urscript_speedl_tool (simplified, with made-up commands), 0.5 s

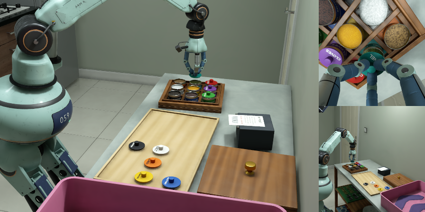R 152 586 1601, 1 100 0, -6 0 100, 10, tips 0 -13 146, 10 6 146, -12 7 146. Base. Camera 1484, 0 42 91, 100 0 0

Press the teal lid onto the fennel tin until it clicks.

speedl(in_tool([-0.006, 0.011, 0.005, 0.00, 0.00, 0.00]), a=5)
rq_move(255)
set_thumb([0.000, 0.000, 0.000])
set_index([0.000, 0.000, 0.000])
set_middle([0.000, 0.000, 0.000])
set_base([0.000, 0.000, 0.000])
